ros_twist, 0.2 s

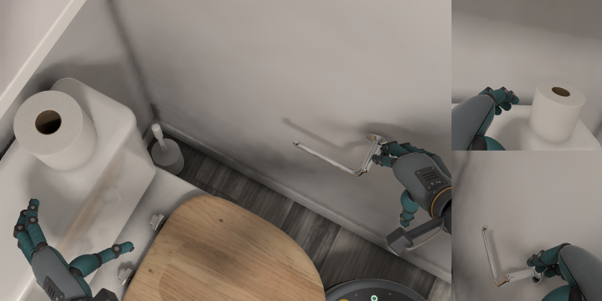R 380 36 840, 0 0 -100, 100 0 0, 96, tips 15 -12 123, 21 106 124, 4 106 125, -13 107 122, -28 104 102. L 456 540 907, 68 -40 -62, -61 -77 -18, 96, tips 15 30 112, 21 -124 112, 4 -124 113, -13 -125 110, -29 -118 92. Camera 297 364 1655, 27 -9 -96, -28 -96 1

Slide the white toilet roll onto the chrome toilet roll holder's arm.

right_twist: {linear: {x: 0.000, y: 0.000, z: 0.000}, angular: {x: 0.00, y: 0.00, z: 0.00}}
right_gripper: {position: 0.096}
right_thumb: {thumb_x: 0.000, thumb_y: 0.000, thumb_z: 0.000}
right_index: {index_x: 0.000, index_y: 0.000, index_z: 0.000}
right_middle: {middle_x: 0.000, middle_y: 0.000, middle_z: 0.000}
right_ring: {ring_x: 0.000, ring_y: 0.000, ring_z: 0.000}
right_little: {little_x: 0.000, little_y: 0.000, little_z: 0.000}
left_twist: {linear: {x: 0.080, y: 0.066, z: 0.000}, angular: {x: -0.44, y: -0.32, z: 0.45}}
left_gripper: {position: 0.096}
left_thumb: {thumb_x: 0.000, thumb_y: 0.000, thumb_z: 0.000}
left_index: {index_x: 0.000, index_y: 0.000, index_z: 0.000}
left_middle: {middle_x: 0.000, middle_y: 0.000, middle_z: 0.000}
left_ring: {ring_x: 0.000, ring_y: 0.000, ring_z: 0.000}
left_little: {little_x: 0.000, little_y: 0.000, little_z: 0.000}
